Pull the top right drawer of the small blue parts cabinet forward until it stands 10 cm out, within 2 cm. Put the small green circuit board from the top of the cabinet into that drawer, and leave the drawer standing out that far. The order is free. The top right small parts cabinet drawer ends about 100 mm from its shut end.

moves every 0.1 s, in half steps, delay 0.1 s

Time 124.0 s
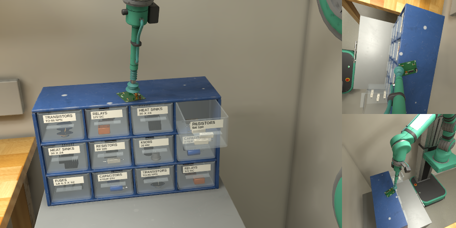C524 R471579461491598517455481587040e525479368

R494488517474500485500
R494490515477500487500
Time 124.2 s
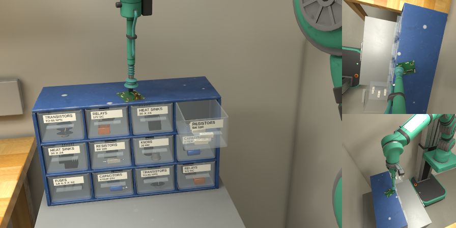C524 R470578464496600507454492589040e520485376

R495494507485500492500
hold
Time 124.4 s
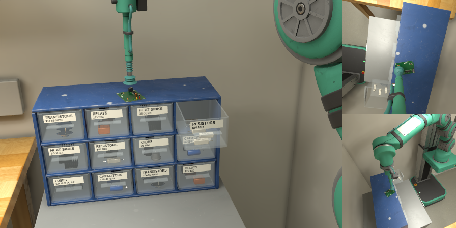C524 R469577465500600500454500589040e517490382

hold
hold
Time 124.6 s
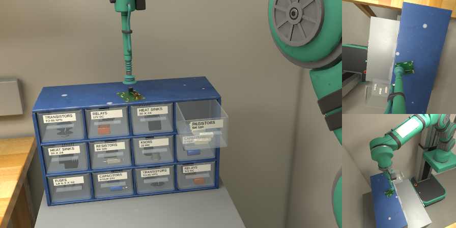C524 R469577465500600500454500589040e517490382

hold
hold
hold
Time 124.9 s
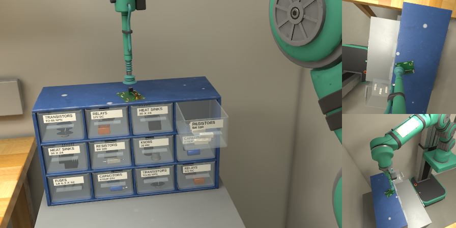C524 R469577465500600500454500589040e517490382

R502498496
hold
hold
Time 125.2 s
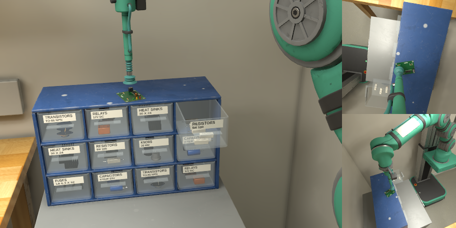C524 R470577465500600500454500589040e517490381

hold
R490514513
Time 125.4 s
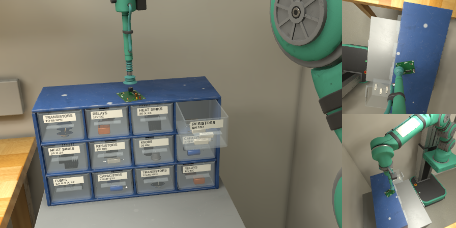C524 R470577465500600500454500589040e517490381

R483530526
R485542524
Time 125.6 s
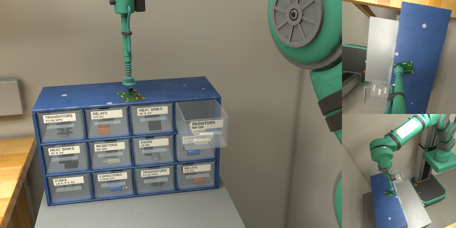C524 R468581467500600500454500589040e515493385

R492538513500500500460
R498532504
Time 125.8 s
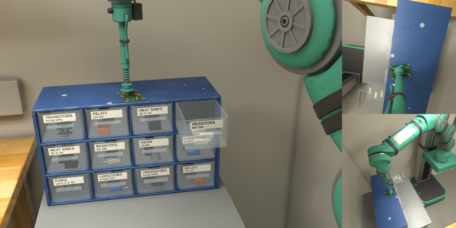C524 R467585469500600499454501589040e514496387

R500524500
R500510498
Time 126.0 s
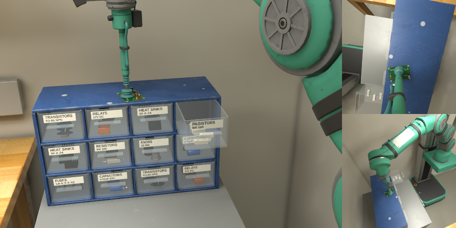C524 R467588470500600499454501589000e514497387

R500500498
R500484498
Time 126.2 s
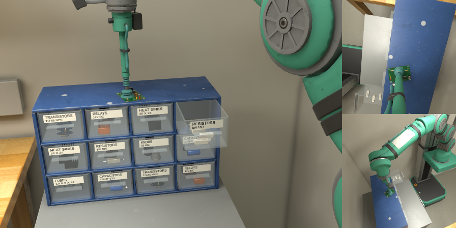C524 R467589469500600500454500589000e514497387

R506466497500502500500
R527462489500506500500
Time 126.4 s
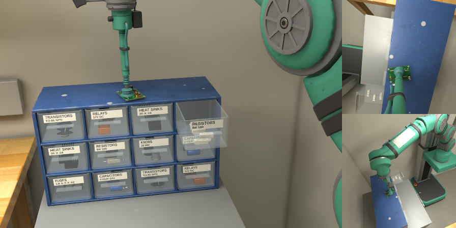C524 R467585469500600500455500589000e514496386

R551468480500510500500
R574480473500516500500
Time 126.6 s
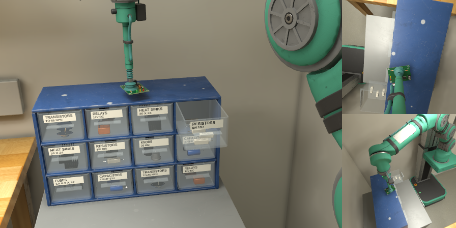C524 R473582467500600500458500591000e518491383

R587492466498518500500
R593500463498520500500
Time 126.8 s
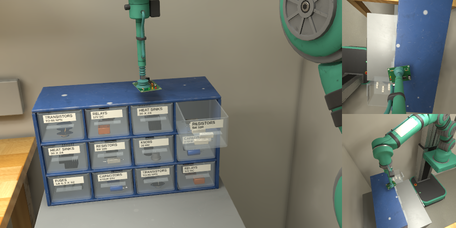C524 R482581463500600500465500593000e524485378

R593500463498520500500
R591500464498518500500
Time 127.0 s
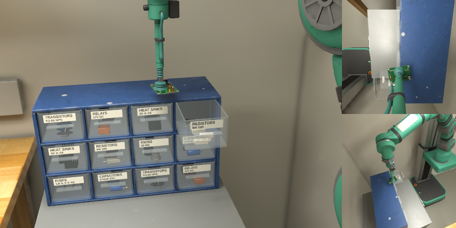C524 R493581459499600500472500596000e529481373

R584500468498518500500
R566500474498514498500
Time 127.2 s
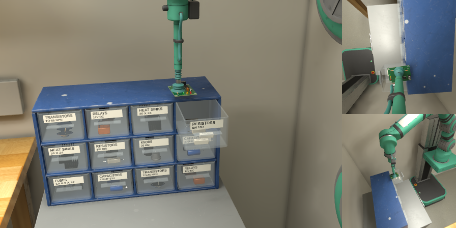C524 R502581455499600500479500598000e534477369

R544500483500510498500
R523500491
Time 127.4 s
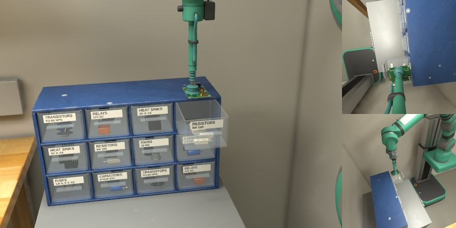C524 R507581453500600500482500598000e536475366

hold
hold
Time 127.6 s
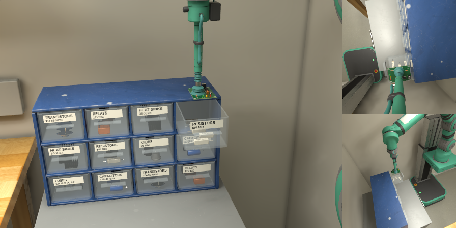C524 R508581453500600500483500599000e537475366

R498500502
hold
